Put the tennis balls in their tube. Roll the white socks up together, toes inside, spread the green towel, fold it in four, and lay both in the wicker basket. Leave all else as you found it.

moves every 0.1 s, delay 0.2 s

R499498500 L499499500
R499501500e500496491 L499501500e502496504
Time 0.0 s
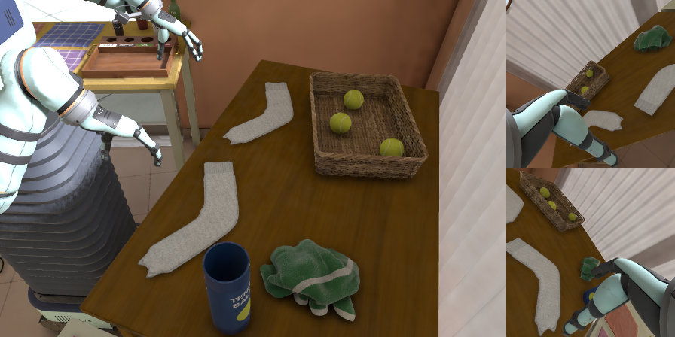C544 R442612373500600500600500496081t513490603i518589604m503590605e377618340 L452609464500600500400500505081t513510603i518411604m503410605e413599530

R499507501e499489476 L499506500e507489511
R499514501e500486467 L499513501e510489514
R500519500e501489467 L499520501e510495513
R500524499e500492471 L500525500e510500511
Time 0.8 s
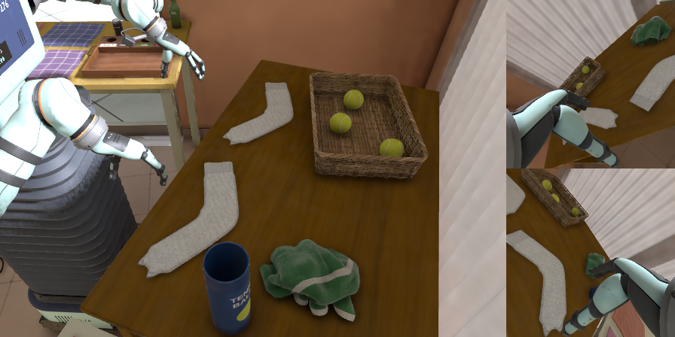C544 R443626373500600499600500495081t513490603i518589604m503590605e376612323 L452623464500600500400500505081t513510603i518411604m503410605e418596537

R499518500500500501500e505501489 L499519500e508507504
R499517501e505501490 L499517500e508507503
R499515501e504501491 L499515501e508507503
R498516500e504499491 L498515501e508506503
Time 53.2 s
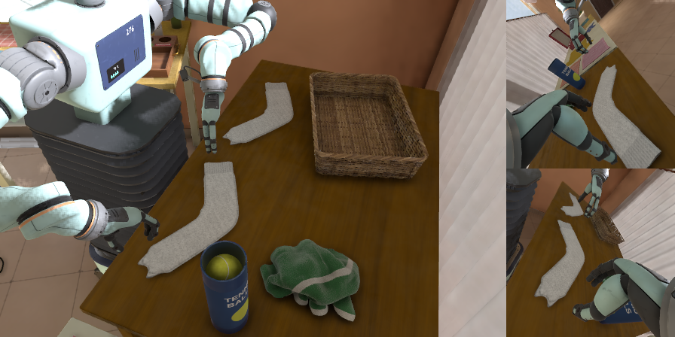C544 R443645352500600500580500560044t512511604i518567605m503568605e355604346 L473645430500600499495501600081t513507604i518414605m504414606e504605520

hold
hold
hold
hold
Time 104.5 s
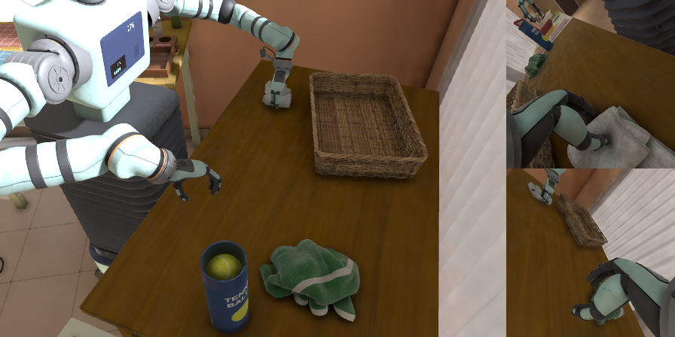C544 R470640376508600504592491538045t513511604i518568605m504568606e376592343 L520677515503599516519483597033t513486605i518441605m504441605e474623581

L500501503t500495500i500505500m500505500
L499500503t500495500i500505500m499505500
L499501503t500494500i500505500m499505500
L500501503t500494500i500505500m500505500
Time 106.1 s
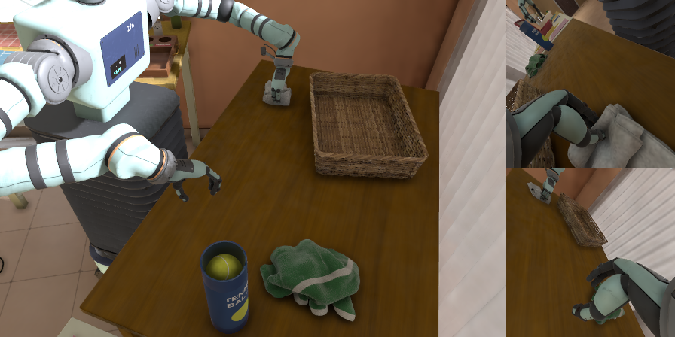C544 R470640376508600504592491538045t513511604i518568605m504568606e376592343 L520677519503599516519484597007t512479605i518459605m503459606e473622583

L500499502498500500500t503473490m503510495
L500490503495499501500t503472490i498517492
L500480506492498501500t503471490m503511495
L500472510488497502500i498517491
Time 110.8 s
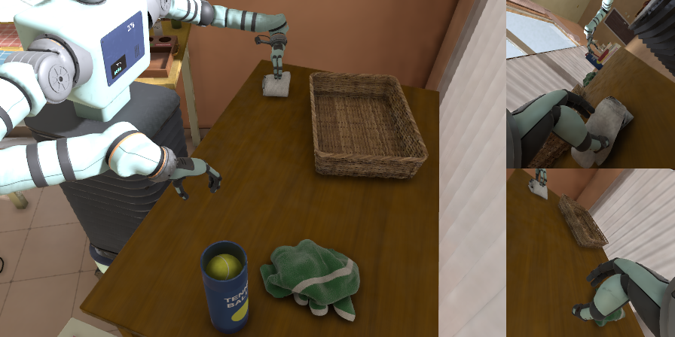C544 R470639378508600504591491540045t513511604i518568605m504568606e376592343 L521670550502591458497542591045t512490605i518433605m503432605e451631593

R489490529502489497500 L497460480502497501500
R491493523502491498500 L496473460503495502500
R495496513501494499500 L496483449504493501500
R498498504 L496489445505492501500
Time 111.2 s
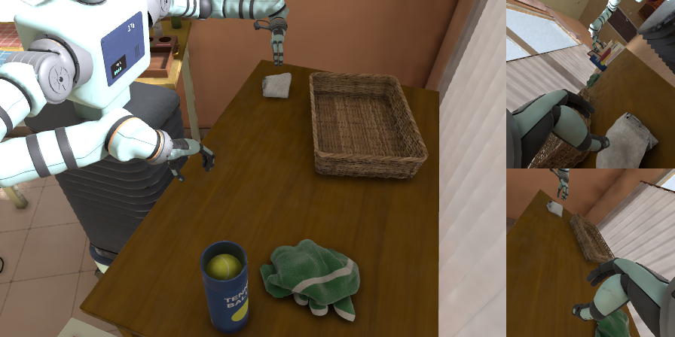C544 R466636390511599507583487554045t513511604i518568605m504568606e376592343 L521655545502592460493540592045t512490605i518433605m503432605e450626596

L495491444504493502500
L495492444504493502500
L495492444504492501500
L495491444504492501500
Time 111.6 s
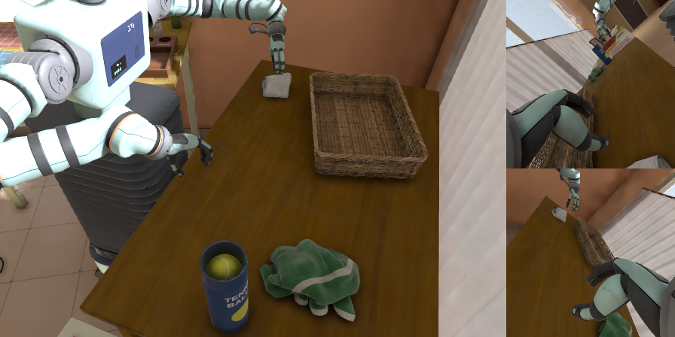C544 R466636392511599508581486557045t513511604i518568605m504568606e377593343 L519651521504595468482532593045t512490605i518433605m503432605e453624595

L495491445504493501500e533498479
L495491444504493501500e535502472
L495491444505492501500e538505465
L495491444505492501500
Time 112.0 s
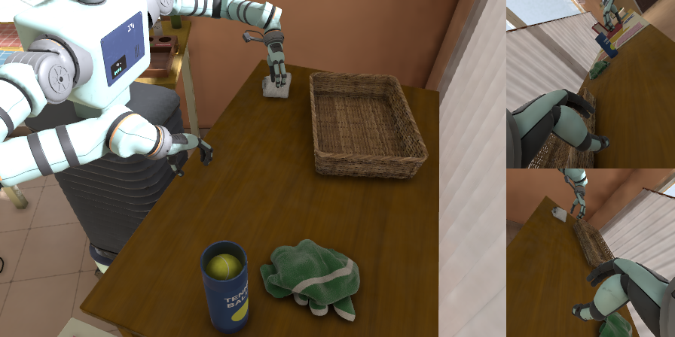C544 R466636392511599508581486557045t513511604i518568605m504568606e377593343 L517648497505597476471524593045t513490605i518433605m503432605e466622589

L496491444504493501500
L496491444504493501500
L495491444505492502500
L495491444505492501500e527499439
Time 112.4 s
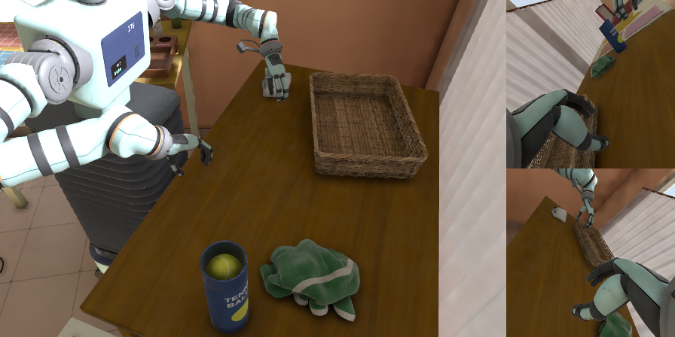C544 R466636392511599508581486557045t513511604i518568605m504568606e377592343 L516645473505599484460517590045t513490605i518433605m503432605e482623572

L495492445505493501500
L495492446505493501500
L496493454504494501500
L496494465503495500500
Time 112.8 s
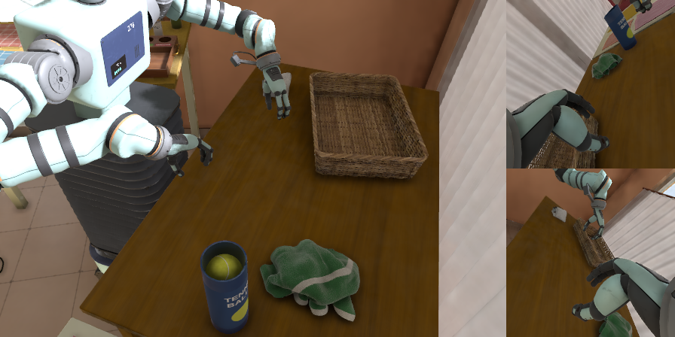C544 R466636392511599508581486557045t513511604i518568605m504568606e377592343 L514642449503600492450508586045t513490605i518433605m503432605e494622547

L497496479
L499497493
hold
hold
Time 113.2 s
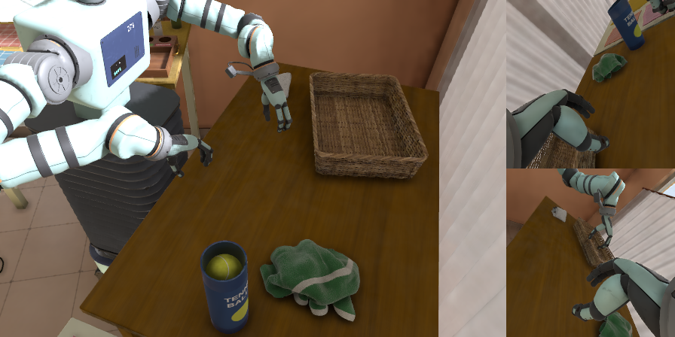C544 R466636392511599508581486557045t513511604i518568605m504568606e377592343 L513640436503600497445504583045t513490605i518433605m503432605e498618529

L499499501
hold
hold
R499498502
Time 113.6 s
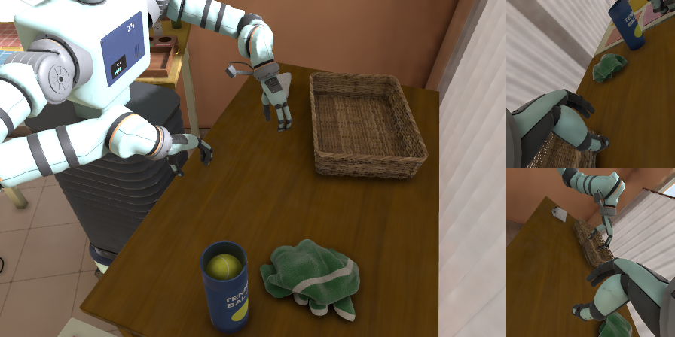C544 R466636392511599508581486557045t513511604i518568605m504568606e377592343 L513640436503600496445505583045t513490605i518433605m503432605e498618529

R499498503
hold
L499499501
hold
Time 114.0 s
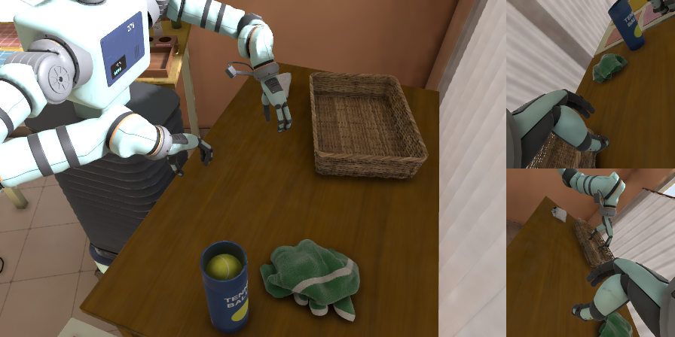C544 R466636392511599508581486557045t513511604i518568605m504568606e377592343 L513640436503600496445505583045t513490605i518433605m503432605e498618529

Li500499500
Lt500503501i499495501m500506498
Lt500510501i498488501m501521487
Lt500516499i496483499m501529471
Lt500517498i496484498m501523464
Lm501511472
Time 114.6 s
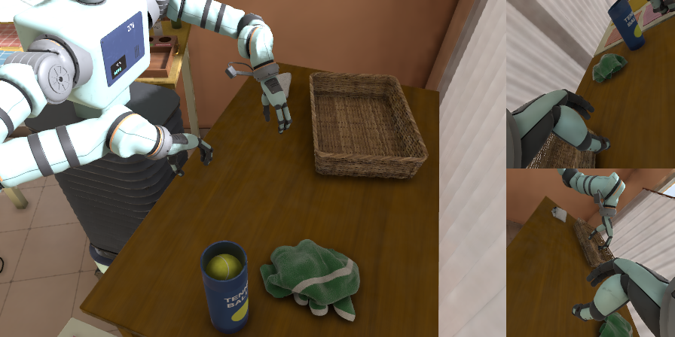C544 R466636392511599508581486557045t513511604i518568605m504568606e377592343 L513640436503600496445505583047t512493605i517427606m504441602e497618529

hold
Lm501500494
hold
Lm500500499
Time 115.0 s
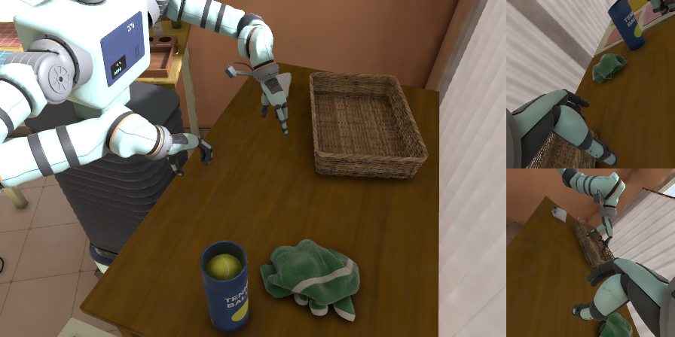C544 R466636392511599508581486557045t513511604i518568605m504568606e377592343 L513640436503600496445505583060t512510603i513411604m505463565e497618529

Rt500499500i500501500m500499499
Rt500495501i499506501m500491496
Rt500487501i497514501m500478484
Rt500482499i496516499m501472469
Rt500484498i496514497m501480464
Rm501491475
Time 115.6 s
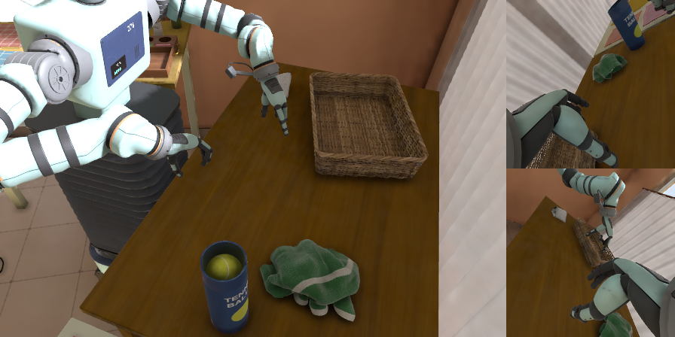C544 R466636392511599508581486557048t513505605i517575606m504557600e377592343 L513640436503600496445505583061t512510603i513411604m505463563e497618529

Ri499504499
Rm500499496
Rm500500498
hold
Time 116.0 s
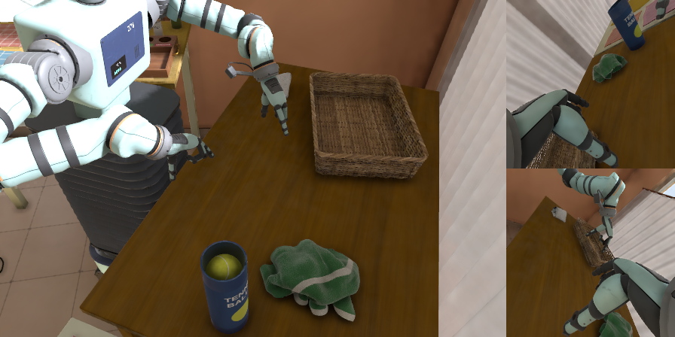C544 R466636392511599508581486557061t513490603i513589604m505537565e377592343 L513640436503600496445505583061t512510603i513411604m505463563e497618529

B502493498
B504479496
B507465493
B510454490
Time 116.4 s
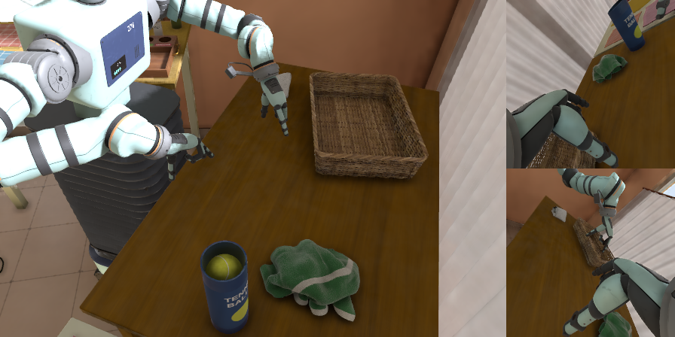C544 R465635391511599507581486556061t513489603i513589604m505537563e376592342 L513640435503600496445505583061t512510603i513411604m505463563e498618527

L497499493501500500500 B511447489
B511446489
L499498503 B510451490
B508461491
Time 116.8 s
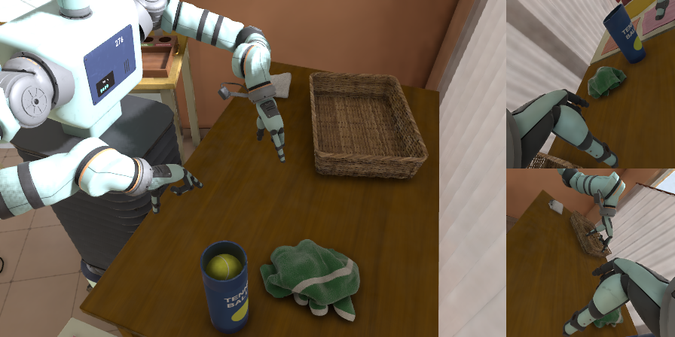C544 R460636366512599508583486554061t513489603i513589604m505537563e371593323 L509641408503600497447504585061t512510603i513411604m505463563e497618505

B506474494
B503489498
hold
hold
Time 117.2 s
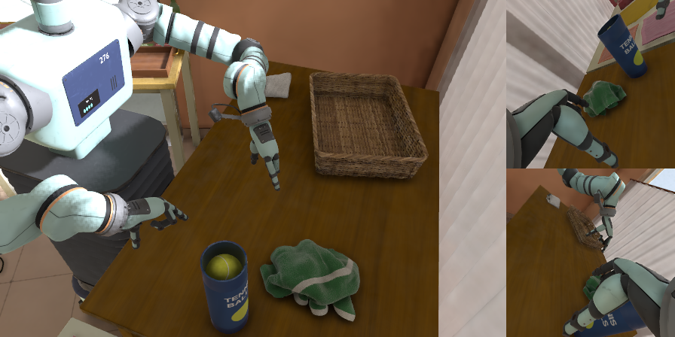C544 R456636349512599508584486552061t513489603i513589604m505537563e365592306 L506640390503600497449504586061t512510603i513411604m505463563e496618486

hold
hold
hold
hold
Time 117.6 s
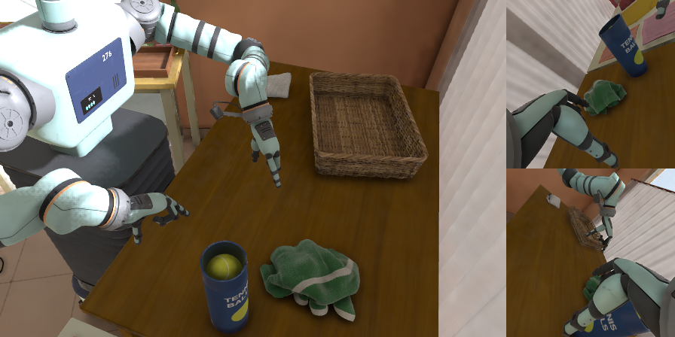C544 R456635351512599507584486552061t513489603i513589604m505537563e365592306 L506640392503600496449505586061t512510603i513411604m505463563e496618485

hold
hold
hold
Rt500503501i500497501 L499502496t501498501i500507502
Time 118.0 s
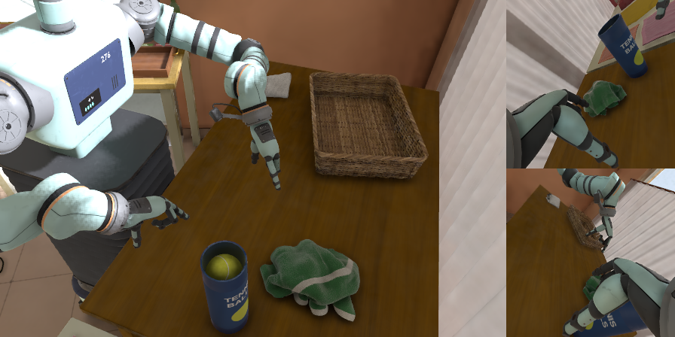C544 R456636350512599508584486552061t513489603i513589604m505537563e365592305 L506640391503600496449505586061t512510603i513411604m505463563e496618484

Rt500508501i500492501 L499507489t501492501i500513501
Rt500511501i500489501 L500511482t500489501i500515501
Rt500512500i500488500 L501514478500501500500t500489501i500512500
Rt500511500i500487500 L500517475t500491500i500511500
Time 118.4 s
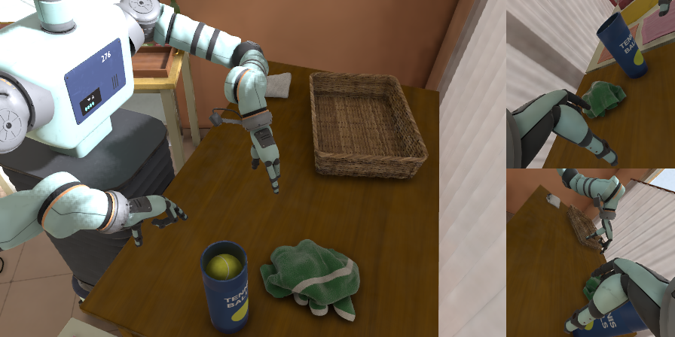C544 R456636350512599508584486552053t513495604i513583605m505537563e365592306 L506643388503600496449504586052t513507604i513421606m505463563e495619482

Rt500512500i500488500 L500519473499501500500t500494499i500511500
Rt500507500i500494500 L500520472t500496498i500505500
Rt500505500i500496500 L500520472499501499500t500492499i500504500
Rt500499500i500499500 L500519471t500490500
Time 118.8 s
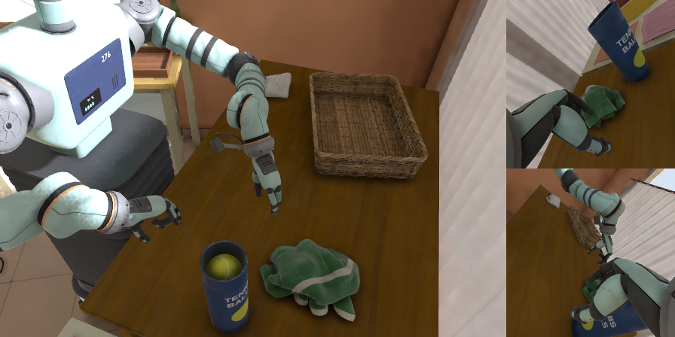C544 R456636350512599507584486552031t513509605i513568605m505537563e365592306 L507651376502600496451504587033t513495605i513435605m505463563e492622472

Rt500503500i500495500m500500499 L500519472t500499500i500504499
Rt500501500i500499500 L500519473499501500500t500495500i500508499m500500498
Rt500503500i500497500 L501519476i499500500m500500499
Rt500501500i500502500 L500519482i500501500
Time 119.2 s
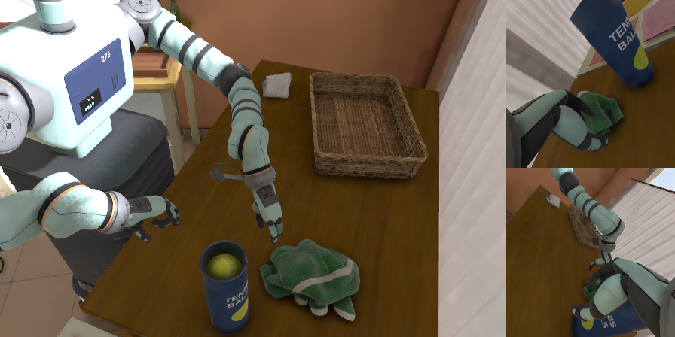C544 R456636350512599507584486552027t513511605i513564605m505537562e365592306 L507661363502600496452504587025t513488605i513439605m505463562e487624460

L500519488499500499500t500491499i501505499m500500499
Rm500500501 L500518494t500499500i500498500m500500501
L499516498
L499515500
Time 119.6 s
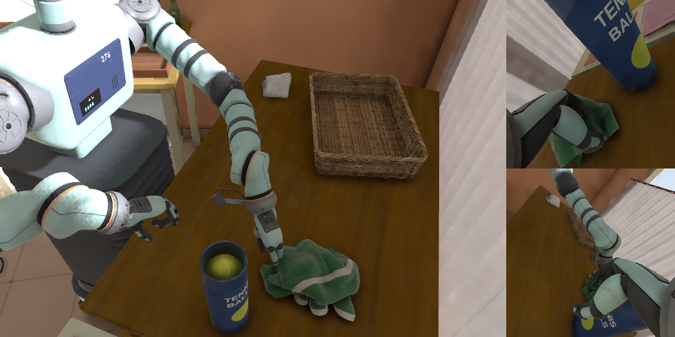C544 R456636350512599507584486552026t513513605i513565605m505537562e365592305 L507670355502600496452505588016t513481604i513443604m505463561e481624451

L499515501
L499514502
L499511502
L499505502
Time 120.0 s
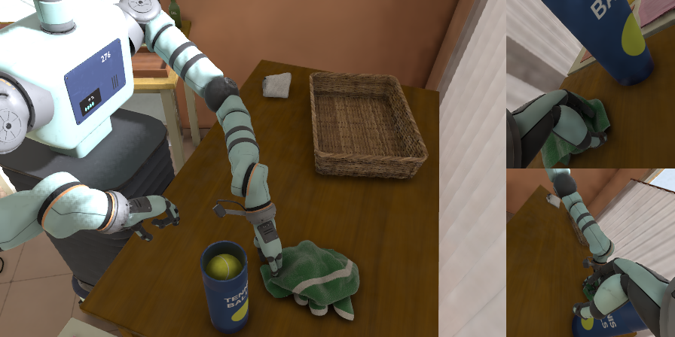C544 R456636350512599508584486552026t513513605i513566605m505537563e365592305 L507677354502600496452505588020t513483604i513438605m505463562e478627449

hold
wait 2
Lt500496500i500504500
hold
hold
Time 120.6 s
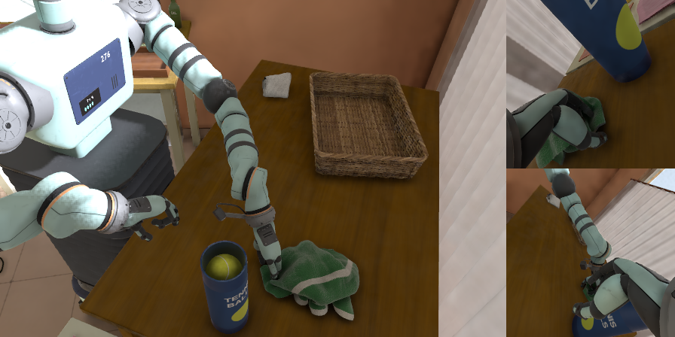C544 R456636350512599508584486552026t513513605i513566605m505537563e365593305 L507679354503600495452505588019t513483604i513439605m505463562e477628449

Lt500496500i500504500
Lt500496500i500504500
Lt500496500i500504500
Lt500495500i500505500
Li500505500
Lt500496500i501506500
Lt500496500i501506500
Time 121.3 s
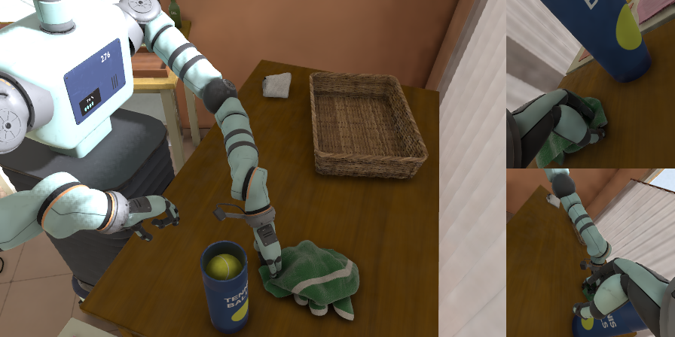C544 R456636350512599508584486552026t513513605i513566605m505537563e365593305 L507679354503600495452506588011t513477605i512443605m505463562e477628449

Lt500496500i501507500
Lt500496500i501507500
Lt500495500i500502499
Lt500495500
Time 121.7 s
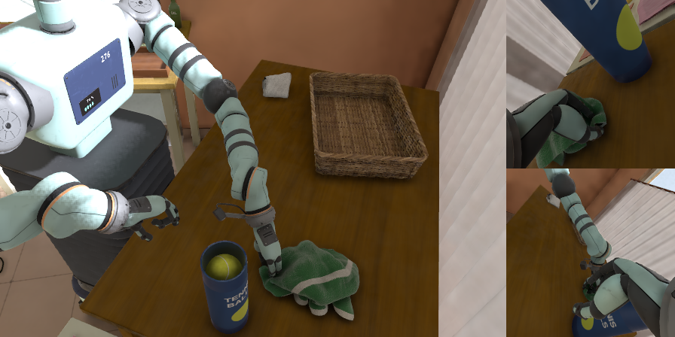C544 R456636350512599508584486552026t513513605i513566605m505537563e365593305 L507679354503600495452506588006t513473605i513446606m505463562e478628449

Lt500494500
L500501502t500493499
Lt500494500i500501500
Lt500494500
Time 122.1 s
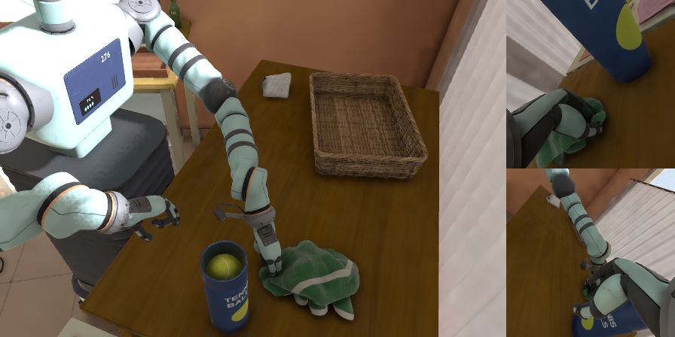C544 R456636350512599508584486552026t513513605i513566605m505537563e365593305 L507679354503600495452506588000t513468605i513447605m505463562e478628449

Lt500494500
Lt500495498i500504499
Lt501489496i502511497m500500498
Lt502484494i503516495m500500497
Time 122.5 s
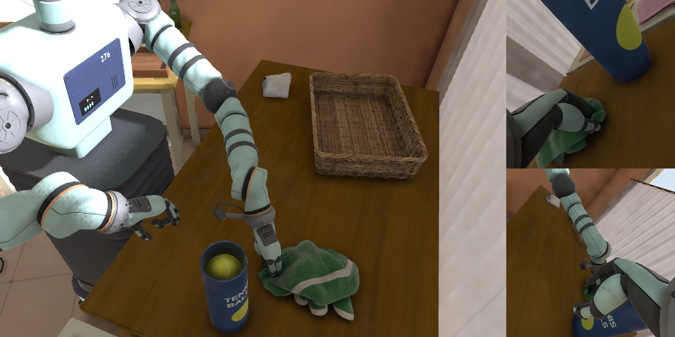C544 R456636350512599507584486552026t513513605i513566605m505537563e365593305 L507679354503600495452506588000t512464605i513447605m505463562e477628449

Lt502483494i503516495
Lm500500497
hold
Lm500500497
hold
R504500504500499500500 L499495504501502501500m500500497
R512501510500497500500 L498484508503505501500
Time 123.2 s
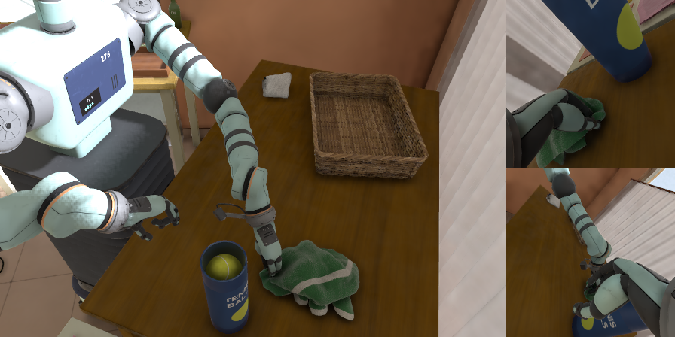C544 R456636350512599507584486552026t513513605i513566605m505537563e365593305 L507679354503600495452506588000t513462605i514447606m505463558e477628449

R522503518500494500500 L497471513505508502500m500500498
R530505525500491500500 L497458518507510503500m500500498
R531505526500490500500 L497450520508512503500
R525504522500492499500 L496448521508512503500m500499498e517472508
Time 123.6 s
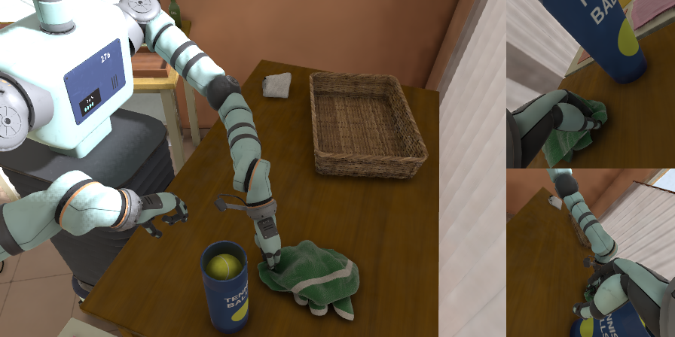C544 R462637354511599508582486556026t513513605i513566605m505537563e373600304 L507673357501600499458501591000t513462605i514448606m505463555e481626451

R515502515499495499500 L495448521507509502500
R505499507 L495447521505505502500
R500498502 L495447521503501501500
L495447521502498500500
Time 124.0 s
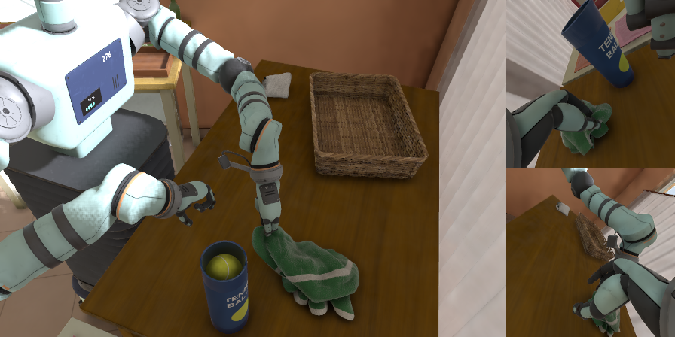C544 R473639363510599509574486566026t513513605i513566605m505537563e390610306 L505652366499600510473490596000t514462605i514448606m505462553e488615456

L496447521500494500500
L496448521498491499500
L495447521497489498500
L495447521496488498500
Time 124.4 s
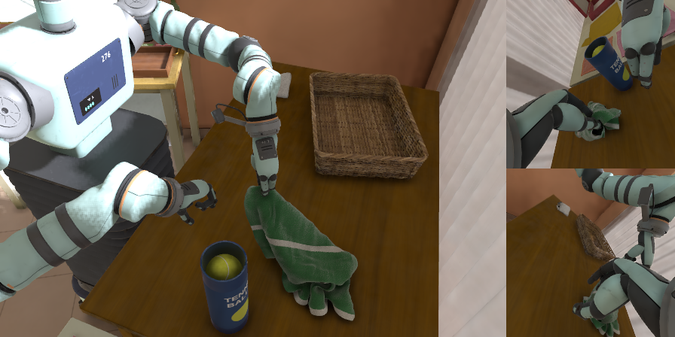C544 R473639363511599509574486566026t513513605i513566605m505537563e391611306 L504630374498599512470488595000t514462605i514448606m505462553e494604462

L495447520496488498500
L496448520497488499500
L496450520497488499500
L495453520496489498500
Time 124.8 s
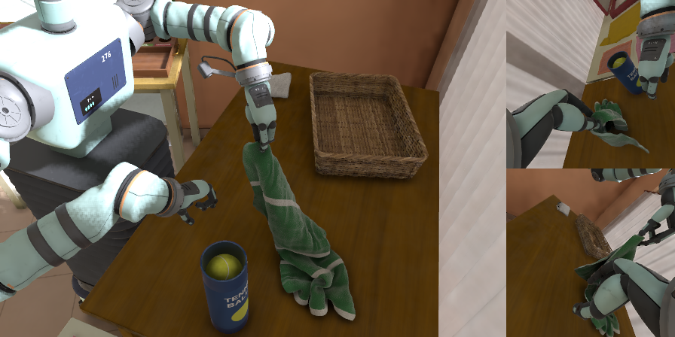C544 R473639363511599509574486566026t513513605i513566605m505537563e390611306 L502608383500600506454495589000t513462605i514448606m505462553e498590470

L495454520497490498500
L496456519497491498500
L496458519497491498500e495475510
L496460519497492499500e494475510
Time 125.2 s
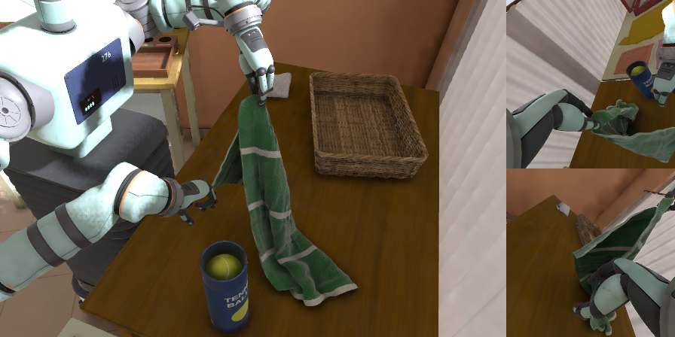C544 R473639363511599509574486566026t513513605i513566605m505537563e390611306 L500587391502600501440501580000t513462605i514448606m505462553e497574476

L496462519498492499500e492474511
L495463519498492498500
L496467518498494499500
L497470516498495499500
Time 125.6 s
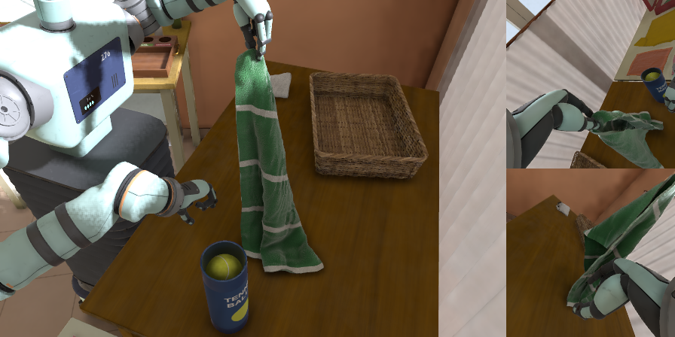C544 R473639363511599509574486566026t513513605i513566605m505537563e390610306 L499570398505600496430506571000t513462605i514448606m505462553e494562482

L497480511499496499500i501516495
L498490506
hold
hold
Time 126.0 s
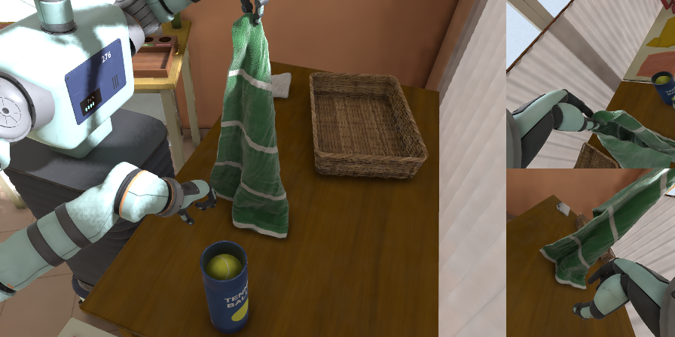C544 R473639363511599509574486566026t513513605i513566605m505537563e390611306 L498558404507600494425509565000t512462605i514448606m505462553e491553486

Lt503483494
hold
Li503516494
hold
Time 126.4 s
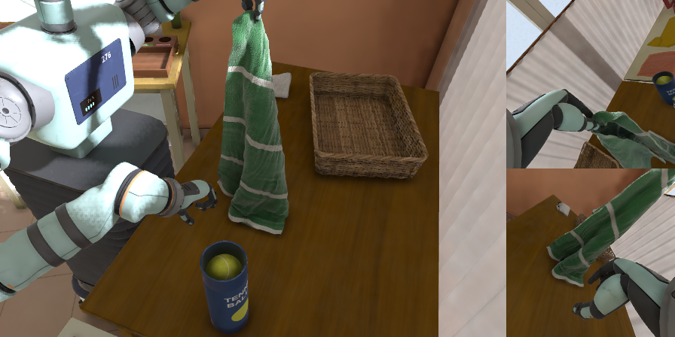C544 R473639363511599509574486566026t513513605i513566605m505537563e390611306 L498558405507600494424509565000t512463605i513448606m505462552e490553486

hold
L499498501
hold
hold
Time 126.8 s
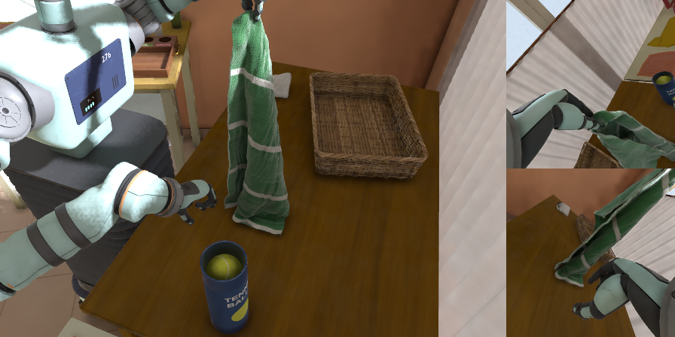C544 R473639363511599509574486566026t513513605i513566605m505537563e390611306 L498558405507600495424509565000t512462605i514448606m505462552e490553486

hold
hold
hold
hold
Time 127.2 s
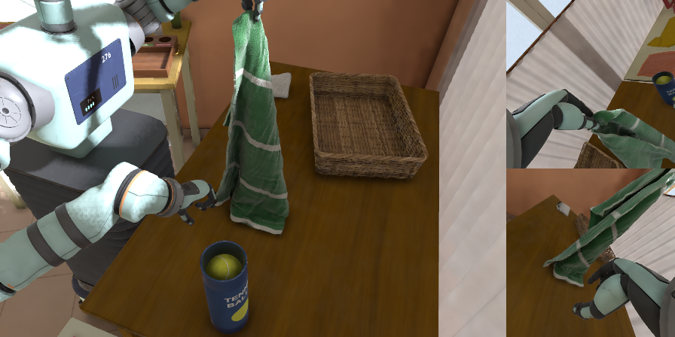C544 R473639363511599509574486566026t513513605i513566605m505537563e390611306 L498558404507600495424509565000t512462605i514448606m505462552e490553486

hold
hold
hold
hold
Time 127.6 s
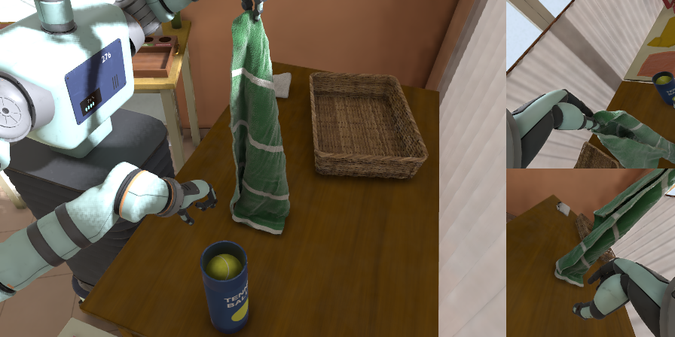C544 R473639363511599509574486566026t513513605i513566605m505537563e390611306 L498558404507600495424509565000t512462605i514448606m505462552e490553486

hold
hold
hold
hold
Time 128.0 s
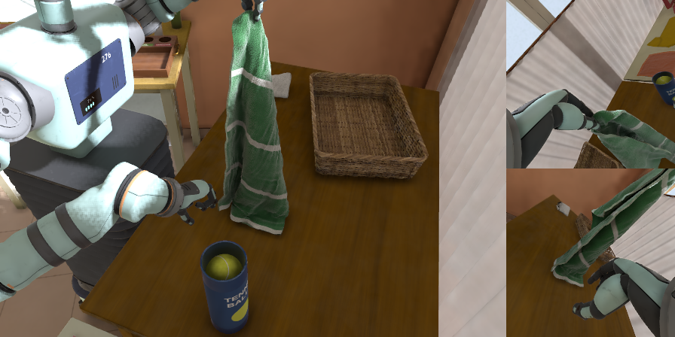C544 R473639363511599509574486566026t513513605i513566605m505537563e390611306 L498558404507600495424509565000t512462605i514448606m505462552e490553486

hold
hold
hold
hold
